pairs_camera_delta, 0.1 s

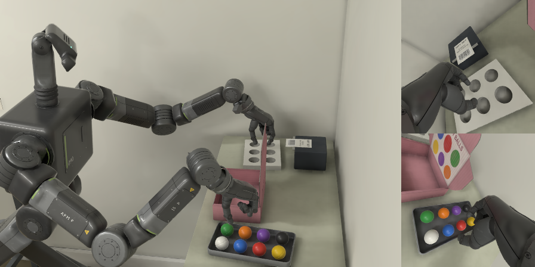R 106 220 1299, 7 89 45, 89 -26 38, 28, tips 15 17 125, 15 76 126, 6 44 75, -10 40 66, -21 39 60. L 228 28 1794, 5 89 46, -99 -1 13, 20, tips 15 -22 124, 16 -71 125, 6 -43 74, -10 -40 66, -21 -39 60. Base. Camera 1727, -5 -89 -46

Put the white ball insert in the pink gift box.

R: position x=+1 y=+33 z=+17 rotation rx=+0.7 ry=-0.5 rz=+0.8 grip=+1 thumb thumb_x=+0 thumb_y=+0 thumb_z=+0 index index_x=+0 index_y=+0 index_z=+0 middle middle_x=+0 middle_y=+0 middle_z=+0 ring ring_x=+0 ring_y=+0 ring_z=+0 little little_x=+0 little_y=+1 little_z=+0 | L: position x=+0 y=+0 z=+0 grip=+1 index index_x=+0 index_y=+0 index_z=+0 middle middle_x=+0 middle_y=+0 middle_z=-1 ring ring_x=+0 ring_y=+0 ring_z=+0 little little_x=+0 little_y=+0 little_z=+0 | base forward=+0 left=+0 turn_left=+0.0
